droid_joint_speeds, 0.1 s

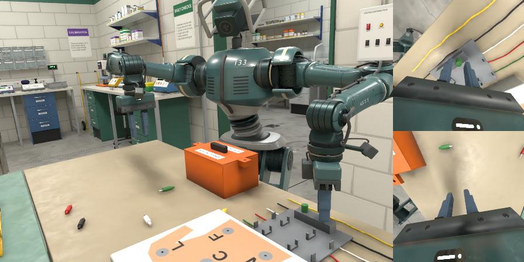R joints 107 31 -101 94 -75 88 -8, 475 -121 170, -1 -1 -100, 94 -35 -1, 26. L joints 84 65 -91 81 88 -83 -56, 491 437 48, 0 0 -100, 95 31 0, 27. Torso joints 386. Base. Camera 1104 567 383, -78 -58 -24, -58 81 -7

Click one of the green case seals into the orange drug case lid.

[0.00, 0.00, 0.00, 0.00, 0.00, 0.00, 0.00, 0.76, 0.00, 0.00, -0.01, -0.01, 0.00, 0.00, -0.01, 1.00, 0.000, 0.000, 0.000, 0.00]
